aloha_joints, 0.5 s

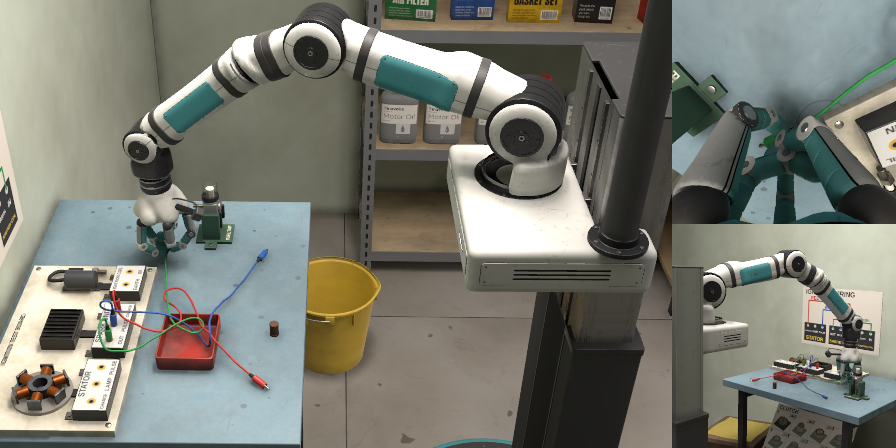R joints 15 68 63 -2 53 -16, 694 -177 28, -9 -1 -100, 100 4 -9, 8, tips 0 -6 135, -16 5 115, 6 12 134, -8 14 134, 20 8 90. Torso joints 808. Base. Camera 377 1340 1145, -1 -82 -57, -100 0 1
[0.263, 1.193, 1.094, -0.036, 0.932, -0.282, 0.05, 0.000, -0.006, 0.135, -0.016, 0.005, 0.115, 0.006, 0.012, 0.134, -0.008, 0.014, 0.134, 0.020, 0.008, 0.090, 0.808, 0.000, 0.000, 0.000]

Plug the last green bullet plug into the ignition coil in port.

[0.258, 0.982, 1.342, -0.065, 0.749, -0.090, 0.00, 0.000, 0.009, 0.121, -0.021, 0.007, 0.106, 0.002, 0.000, 0.126, -0.002, 0.003, 0.126, 0.020, 0.006, 0.093, 0.808, 0.000, 0.000, 0.000]
